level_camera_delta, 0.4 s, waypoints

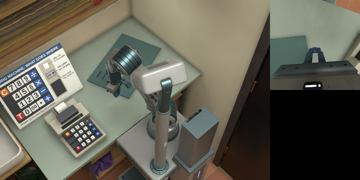R -145 1590 1072, 0 100 0, -49 0 -87, 17. Base. Camera 1674, -2 82 57, 100 3 0

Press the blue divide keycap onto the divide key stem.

R429480426499423500491 B500500500
